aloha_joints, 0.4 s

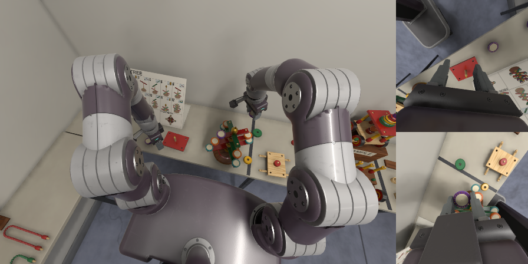R joints -17 18 34 81 -20 42 82, 496 -110 269, 17 -19 -97, -77 -63 0, 39. L joints 24 -1 59 106 2 16 -68, 298 292 162, 0 -1 -100, 67 74 -1, 56. Torso joints 802. Base. Camera 8 18 862, 49 13 -86, 25 -97 0
[0.418, -0.016, 1.038, 1.843, 0.034, 0.278, -1.182, 0.59, -0.297, 0.311, 0.599, 1.418, -0.355, 0.740, 1.437, 0.42, 0.802, 0.000, 0.000, 0.000]

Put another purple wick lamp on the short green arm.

[0.686, 0.279, 0.957, 1.579, 0.008, 0.325, -1.134, 0.59, -0.397, 0.167, 0.694, 1.563, -0.379, 0.737, 1.789, 0.31, 0.803, 0.000, 0.000, 0.000]
